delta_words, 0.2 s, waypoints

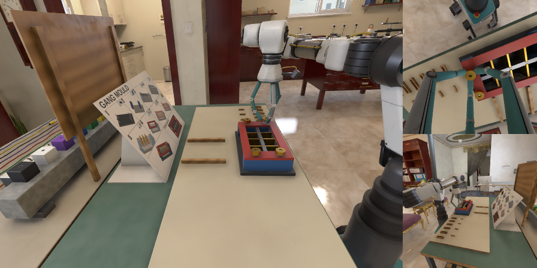R 229 327 708, 0 100 0, -84 0 -55, 20, tips 0 -16 198, 16 8 199, -13 9 199. Base. Camera 417, -3 47 88, 100 6 0

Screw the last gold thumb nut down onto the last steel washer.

R right 1 near 1 cw 31 close 15t501516495i472485487m524489490 B500500500
